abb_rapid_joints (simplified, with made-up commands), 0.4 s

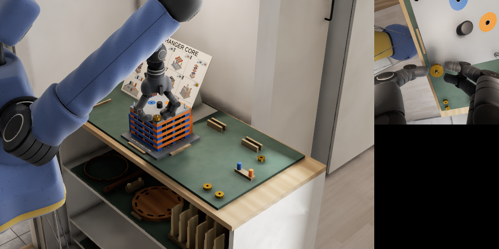R joints 136 16 -123 126 -50 25 -160, 568 7 160, 0 0 -100, 100 -6 0, 33, tips 0 -29 158, 15 27 160, -15 27 160. Torso joints 608. Camera -184 -1652 1247, 40 75 -52, 89 -46 0
MoveAbsJ [135.6,15.7,-123.1,125.7,-50.2,25.3,-160.4], v10, fine, tool0;
g_MoveTo 33.1;
Set_thumb [0.0,-28.5,158.5];
Set_index [15.2,27.3,159.7];
Set_middle [-15.2,26.8,159.8];
Set_torso [608.5];

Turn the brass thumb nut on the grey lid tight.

MoveAbsJ [135.7,15.5,-123.5,125.6,-49.7,25.3,-168.4], v10, fine, tool0;
g_MoveTo 33.7;
Set_thumb [0.0,-28.9,158.6];
Set_index [15.2,27.7,160.2];
Set_middle [-15.2,26.3,159.3];
